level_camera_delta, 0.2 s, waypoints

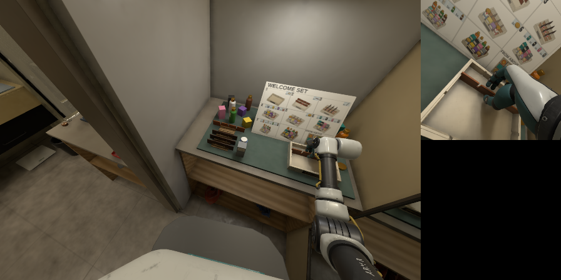R 513 607 423, 1 100 5, 32 -5 95, 20, tips 15 29 124, 23 64 125, 6 65 125, -10 40 64, -22 40 58. Base. Camera 658, -1 76 65, 100 1 0

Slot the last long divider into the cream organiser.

R500494500500500499500t500500500i500500500m500501500r500500502l501500502 B500500500
